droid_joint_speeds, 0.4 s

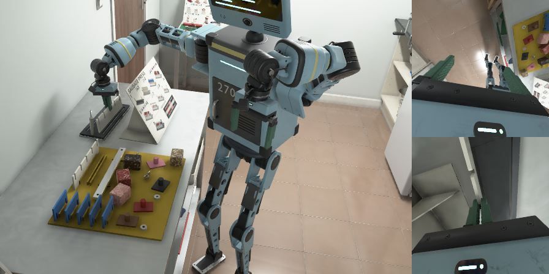R joints 89 93 -108 87 -80 70 -40, 272 -619 108, -8 14 -99, 50 -85 -16, 6. L joints -26 144 38 74 133 -93 19, 479 355 505, 0 0 -100, 0 -100 0, 110. Torso joints 516. Base. Camera 1334 915 1130, -64 -55 -54, -68 73 7

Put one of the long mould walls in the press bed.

[-0.09, -0.05, -0.07, -0.39, 0.40, 0.13, -0.45, 1.00, 0.00, 0.00, 0.00, 0.00, 0.00, 0.00, 0.00, 0.00, 0.000, 0.000, 0.000, 0.000]
